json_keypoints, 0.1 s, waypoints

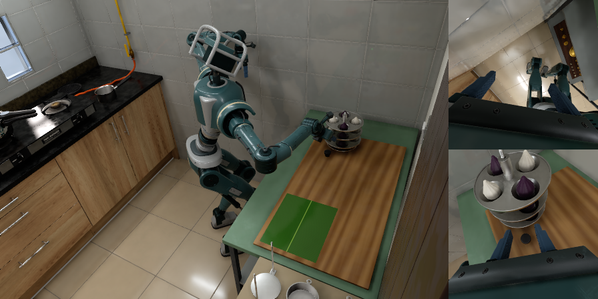R 465 -333 137, 64 30 -71, 43 -90 0, 46. L 251 299 267, 0 0 -100, 0 -100 0, 110. Base. Camera -265 -1489 1143, 15 78 -61, 95 -27 -12
{"right": {"points": [387.8, -369.3, 221.8, 450.6, -303.2, 137.1, 478.9, -363.1, 137.1]}, "left": {"points": [250.7, 299.0, 386.6, 250.7, 233.9, 266.7, 250.6, 363.9, 266.6]}, "base": [0.0, 0.0, 0.000]}

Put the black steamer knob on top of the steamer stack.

{"right": {"points": [389.5, -351.8, 164.0, 458.3, -291.7, 79.4, 480.8, -354.1, 79.4]}, "left": {"points": [251.5, 299.1, 385.9, 251.6, 234.1, 265.9, 251.5, 364.1, 265.8]}, "base": [-0.2, -0.1, 0.000]}
